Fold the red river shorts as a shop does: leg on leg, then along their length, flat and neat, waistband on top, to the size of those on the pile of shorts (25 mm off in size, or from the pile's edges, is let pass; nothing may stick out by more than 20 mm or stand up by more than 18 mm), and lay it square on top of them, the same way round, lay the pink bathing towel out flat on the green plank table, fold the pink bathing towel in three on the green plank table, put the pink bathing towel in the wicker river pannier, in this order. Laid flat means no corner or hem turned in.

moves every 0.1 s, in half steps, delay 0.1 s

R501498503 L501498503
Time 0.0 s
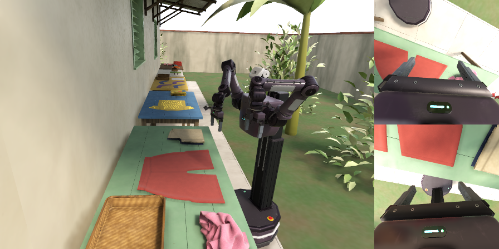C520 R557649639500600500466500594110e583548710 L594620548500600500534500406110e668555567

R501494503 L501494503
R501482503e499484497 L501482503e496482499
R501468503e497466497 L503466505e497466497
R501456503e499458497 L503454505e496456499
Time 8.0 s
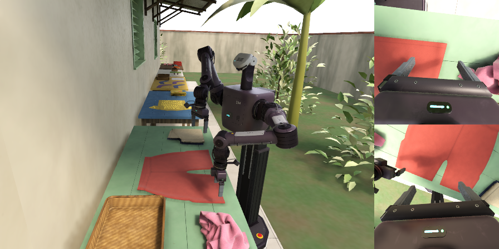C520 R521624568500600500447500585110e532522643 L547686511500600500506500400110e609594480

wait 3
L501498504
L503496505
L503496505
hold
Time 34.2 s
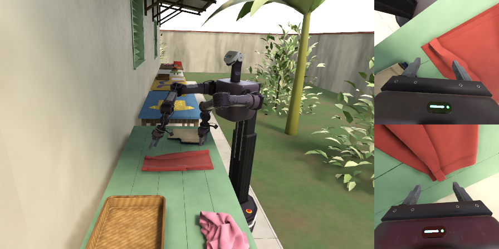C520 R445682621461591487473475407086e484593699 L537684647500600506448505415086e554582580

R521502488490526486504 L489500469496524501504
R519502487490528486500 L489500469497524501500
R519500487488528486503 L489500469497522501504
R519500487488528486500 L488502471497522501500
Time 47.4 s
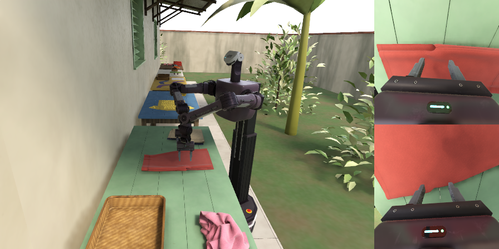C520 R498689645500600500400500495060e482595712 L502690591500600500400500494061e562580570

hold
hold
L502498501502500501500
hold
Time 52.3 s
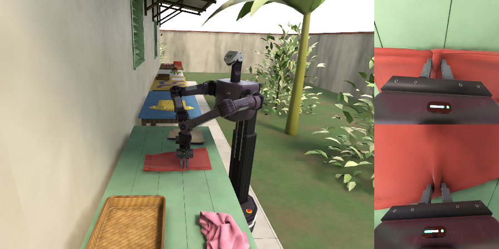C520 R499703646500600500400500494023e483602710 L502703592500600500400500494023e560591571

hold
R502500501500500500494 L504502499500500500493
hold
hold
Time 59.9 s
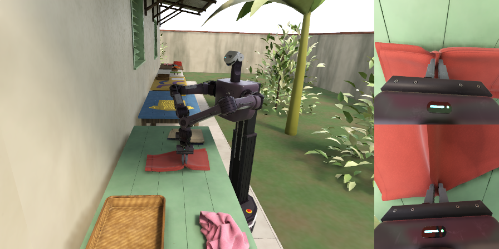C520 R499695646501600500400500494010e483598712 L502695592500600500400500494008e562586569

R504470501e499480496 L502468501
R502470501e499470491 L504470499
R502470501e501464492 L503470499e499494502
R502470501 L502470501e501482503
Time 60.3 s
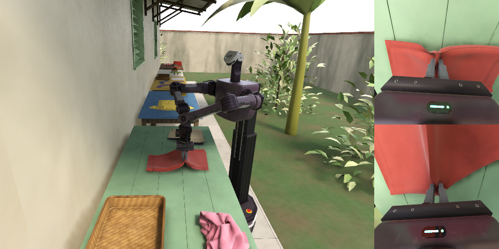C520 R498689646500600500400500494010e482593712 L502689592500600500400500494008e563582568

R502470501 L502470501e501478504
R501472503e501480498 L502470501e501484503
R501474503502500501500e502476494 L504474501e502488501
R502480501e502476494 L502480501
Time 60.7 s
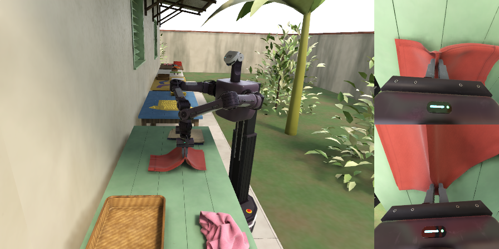C520 R498683646501600500400501494010e482587713 L502683592500600500400500494008e564578568

R504488501e502482494 L503488499
R502492501 L503492499
hold
hold
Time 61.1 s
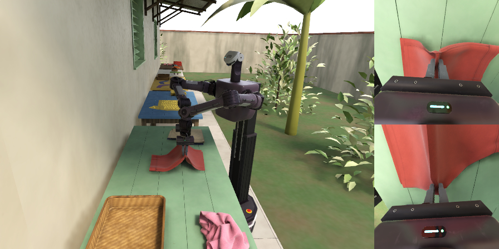C520 R498679646500600500400500494010e483583712 L502680592500600500400500494008e565577568

hold
R504492501 L502490501
R504482501e503478499 L502480501
R502468501e505462497 L504468501
R502458501e506462502 L504460501
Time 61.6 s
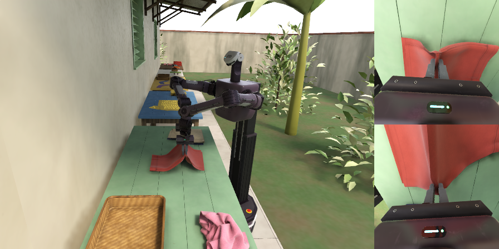C520 R499678646500600500400500494010e483581712 L502678592500600500400500494008e565576568

R502452501e508462502 L504452501
R502448501e510456503 L504448501
R502446501e511456504 L502446501
R504448501e513456504 L504446501
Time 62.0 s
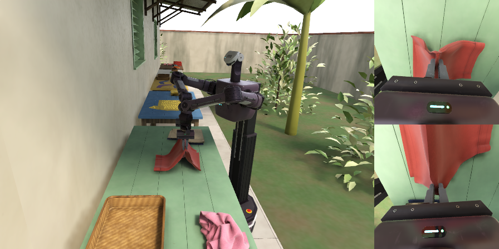C520 R498667646500600500400500494010e485572713 L502668592500600500400500494008e567570568

R502448501e513460504 L502446501
R502446501e513464506 L502446501
R502448501e517460506 L502448501
R502448501e522456505 L503446499e504466514
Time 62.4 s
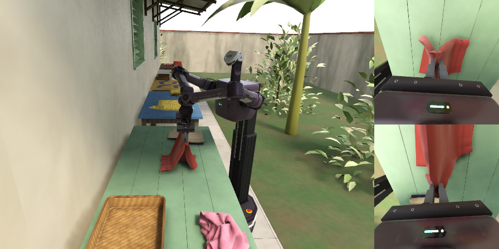C520 R498656646500600500400500494010e488563715 L502656592500600500400500494008e570564568

R504446501e519464506 L503446499e506458519
R504446501e515472507 L504446501e506464519
R501448503e519468506 L503446503e506466519
R502448501e524460504 L502446501e507462523
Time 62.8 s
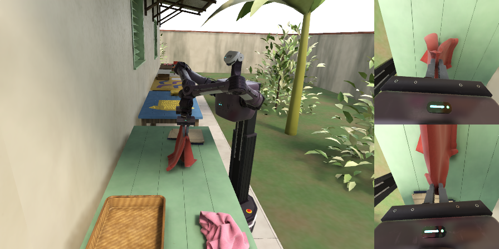C520 R499644646500600500400500494010e492554717 L502645592500600500400500494008e572556571

R502450501e522466503 L502450501e506470521
R502456501e522470503 L504456501e503480516
R502468501e519474500 L504466501
R502478501e515480499 L503476499
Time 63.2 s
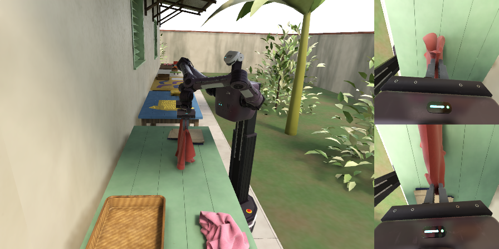C520 R498634646500600500400500494010e498546719 L502634592500600500400500494008e575549575

R502488501
L502496501
hold
hold
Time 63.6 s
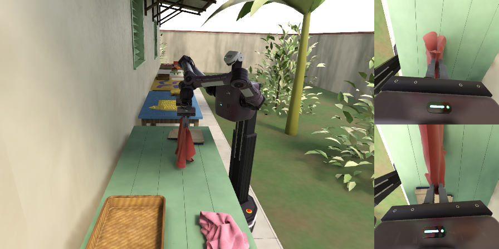C520 R498631646500600500400500494010e500543719 L502631592500600500400500494008e575548576

hold
hold
R504498501
hold
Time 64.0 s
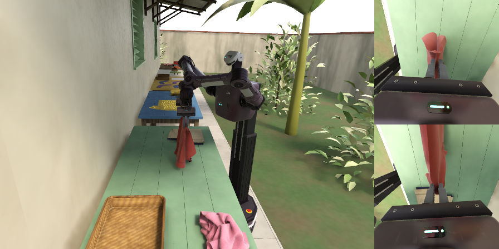C520 R498631646500600500400500494010e500543719 L502631592500600500400500494008e575548576

R504498501
hold
L504496501
hold
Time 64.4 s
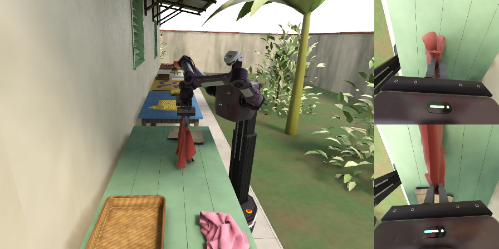C520 R499631646500600500400500494010e500543719 L502631592500600500400500494008e575548576

hold
hold
hold
hold
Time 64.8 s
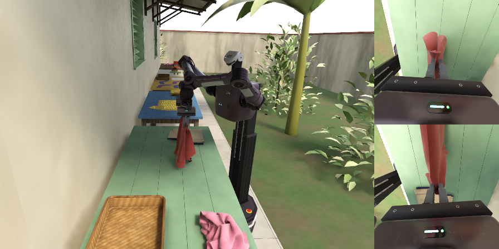C520 R499631646500600500400500494010e500543720 L502631592500600500400500494008e575548576

hold
hold
hold
hold
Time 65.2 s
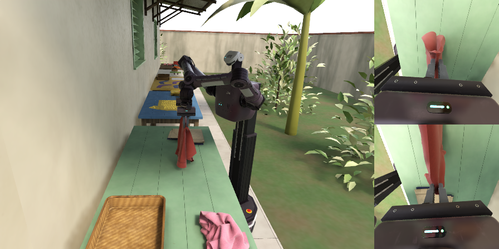C520 R499631646500600500400500494010e500543720 L502631592500600500400500494008e575548576

hold
hold
hold
hold
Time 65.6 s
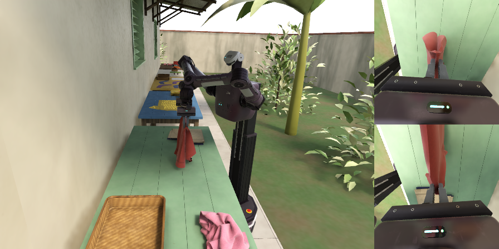C520 R499631646500600500400500494010e500543719 L502631592500600500400500494008e575548576

hold
hold
hold
hold
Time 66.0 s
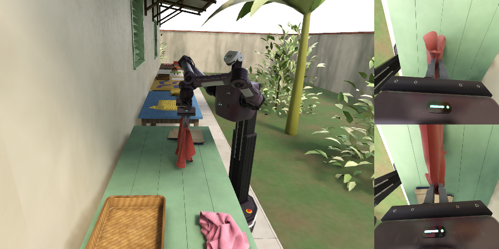C520 R499631646500600500400500494010e500543719 L502631592500600500400500494008e575548576

hold
hold
hold
hold
hold
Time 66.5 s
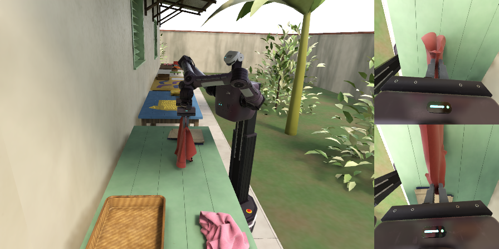C520 R499631646500600500400500494010e500543719 L502631592500600500400500494008e575548576

hold
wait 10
R491498508 L491498508
R477498513 L476498515
R459500522 L459500522
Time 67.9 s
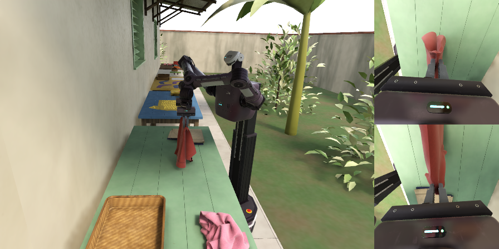C520 R498631646500600500400500494010e500544720 L501631592500600500400500494008e574548576

R448502529 L449500528
R444502530 L446502531
R446502529e498504514 L446502529
R454504525499500502500e499502510 L454502525
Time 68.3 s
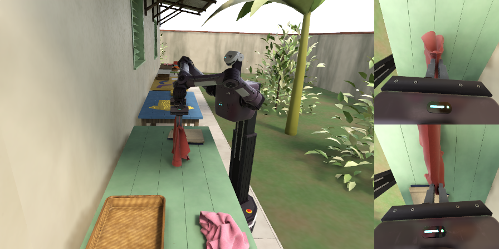C520 R487631652501600500400501494010e499545724 L490631598500600500400500494008e565550585

R463504522 L464502520
R472506516 L474506515
R479508512 L480506510
R487508506 L487508506
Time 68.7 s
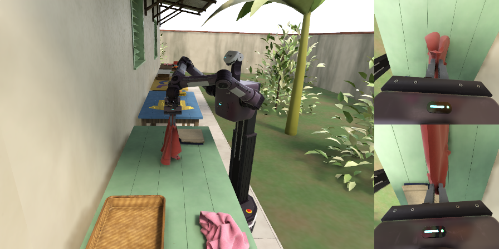C520 R477633657500600500400500494010e499546727 L480633603500600500400500494008e557554595

R495510503 L495510503
R506518500 L506518500
R516526497 L516526495
R522534490 L524536491
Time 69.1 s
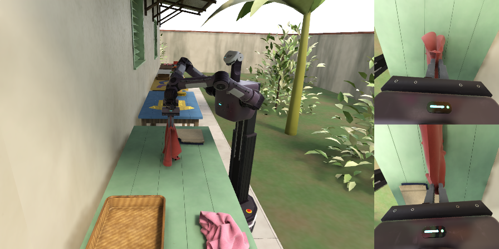C520 R475636658500600500400500494010e497548728 L478636604500600500400500494008e555556596

R527542488 L527542488
R530546487 L529546488
R529544488e488514479 L531546489
R529542488499500502500 L529540488
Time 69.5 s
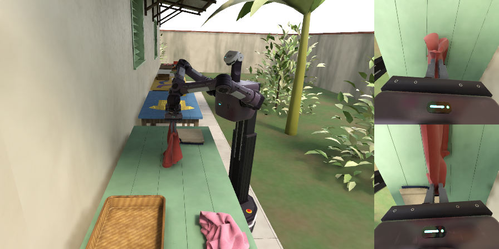C520 R480645655500600500400500494010e494552725 L483645601500600500400500494008e557559588

R529538488e485524482 L529536488501500503500
R529534488499500504500e480534483 L529534488501500504500
R527534488 L530534487501500504500
R527534488501500504500 L530534487499500504500e515510473
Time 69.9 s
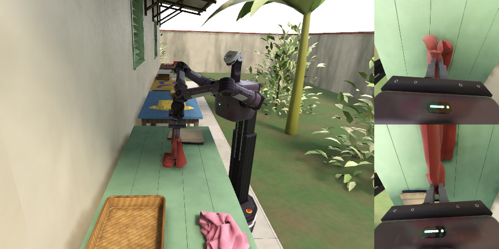C520 R486655653498600500400498494010e491556722 L489655599498600500400498494008e560562580

R530534487501500504500 L530534487499500504500e514510475
R532532485499500504500 L530532485501500504500e514512475
R532532485499500504500 L530534485501500504500
R530532487501500504500 L532534485
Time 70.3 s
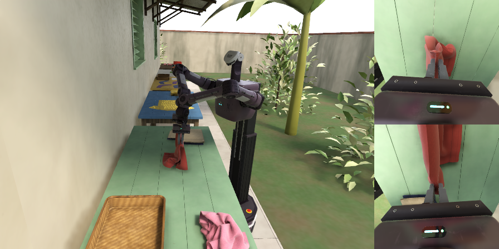C520 R492663650495600500400495494010e489559716 L495662596495600500400495494008e565564573

R530534487501500504500 L532532487499500504500
R530534487499500504500 L530532487499500504500
R532532487499500504500 L530532487501500504500
R532532487499500504500 L532532487501500504500
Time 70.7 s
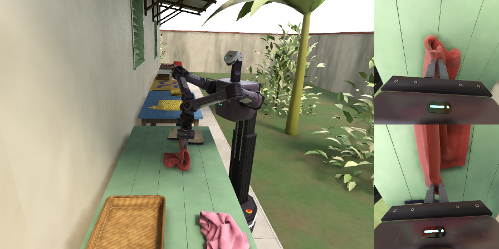C520 R498670646492600500400492494010e488563709 L501670592493600499400493494008e569567568

R530532487499500504500 L532532487501500504500
R529534488499500504500e503516459 L530534487499500504500
R529534488501500504500 L530536487499500504500
R529534488501500504500 L529534488501500504500
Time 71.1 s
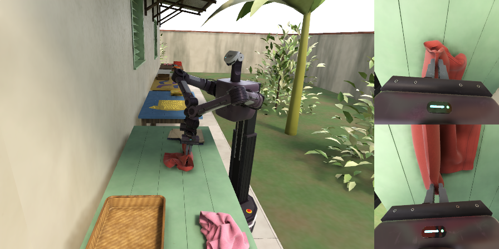C520 R504678643489599499401489494010e488567700 L508678589489599500401489494008e574571562

R531534489499500504500 L529532488501500504500
R531532489499500504500 L531534489499500504500e525536475
R531532489499500504500 L531532489498500506500e530546472
R533530490499500504500 L533530488e534542473
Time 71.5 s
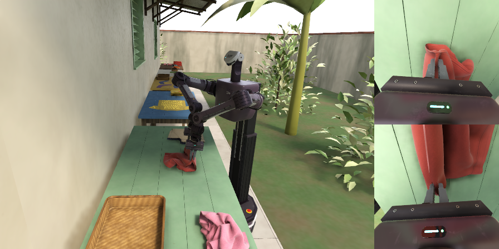C520 R511686640486599499401486494010e489572691 L514686587486599500401486494008e579576557

R533528488501500504500 L533526488501500504500e538540474
R535524488500500506500 L535526490501500504500e539538477
R537522491 L537524489498500506500
R536520493499500504500 L537518491498500506500
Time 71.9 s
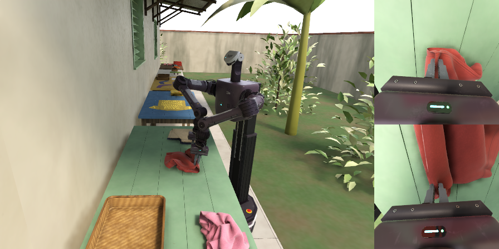C520 R518693637483598499402483494010e493578681 L521693584483599500402483494008e588585551

R533516494499500504500 L533514494
R527510496499500504500 L527510496499500502500
R518506497 L518506497e519514494
L509502499499500502500
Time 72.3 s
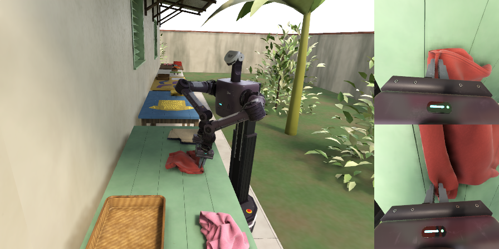C520 R525696636480598499402480495010e496582674 L528696582480598499402480494008e595587549

L504500501
hold
hold
hold
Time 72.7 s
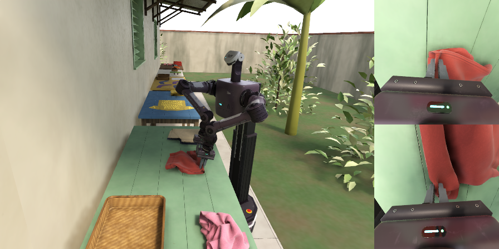C520 R526697635480598499402480495010e497582673 L529697581479598499402479494008e597589548

hold
hold
R499500504
hold
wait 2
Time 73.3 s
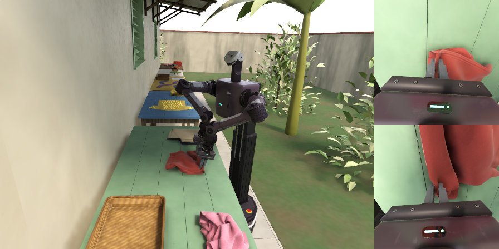C520 R526697635480598499402480495010e497582673 L530697581479598499402479494008e597589548

R501496503500500500510 L502496501500500500509
R501494503500500500523 L502494501500500500526
R501492503 L503492503
R501492503500500500540 L503492503498500499540
R499494502 L501492503498500499533
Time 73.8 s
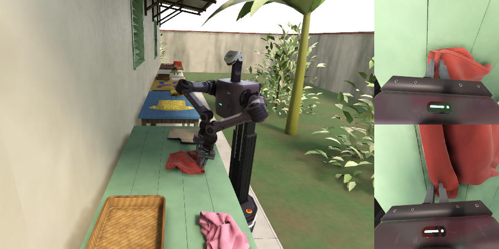C520 R526696635480598499402480494010e496582674 L530696581479598500402479494017e598589548

R499494502 L501492503
hold
hold
R501498503
